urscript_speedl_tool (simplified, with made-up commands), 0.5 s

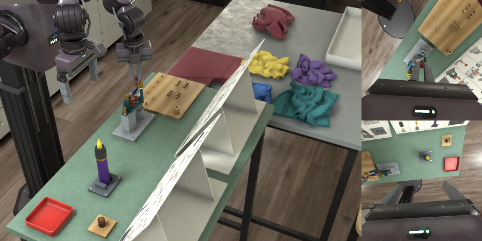R -269 720 1018, 0 100 0, -44 0 -90, 110. L -147 854 1275, 0 100 2, 99 -1 15, 11. Base. Camera 1047, 0 63 77, 100 0 0

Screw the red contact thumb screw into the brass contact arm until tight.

right: speedl(in_tool([0.000, 0.000, 0.000, 0.00, 0.00, 0.00]), a=5)
right: rq_move(0)
left: speedl(in_tool([0.001, 0.001, 0.000, -0.01, -0.01, 1.96]), a=5)
left: rq_move(236)
set_base([0.000, 0.000, 0.000])
